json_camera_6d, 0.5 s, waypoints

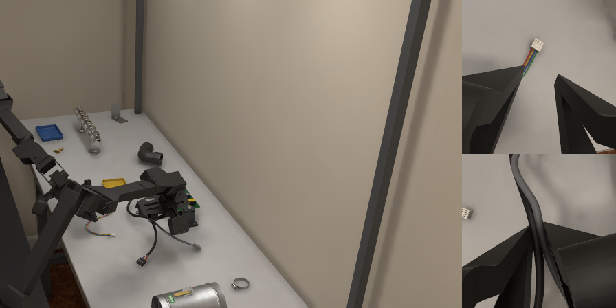R -227 189 1824, -40 57 72, 81 -15 57, 10. L -395 181 1802, 55 75 35, 26 24 -93, 26. Camera 1060, 9 -89 -44
{"right": {"position": [-0.227, 0.189, 1.824], "rotation": [-0.426, -0.811, 0.402, 0.812, -0.145, 0.566], "gripper": 0.010}, "left": {"position": [-0.395, 0.181, 1.802], "rotation": [0.790, -0.610, 0.063, 0.263, 0.244, -0.933], "gripper": 0.026}}

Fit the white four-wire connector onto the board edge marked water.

{"right": {"position": [-0.227, 0.189, 1.824], "rotation": [-0.426, -0.811, 0.402, 0.812, -0.146, 0.566], "gripper": 0.000}, "left": {"position": [-0.394, 0.187, 1.800], "rotation": [0.796, -0.535, -0.285, -0.014, 0.454, -0.891], "gripper": 0.026}}
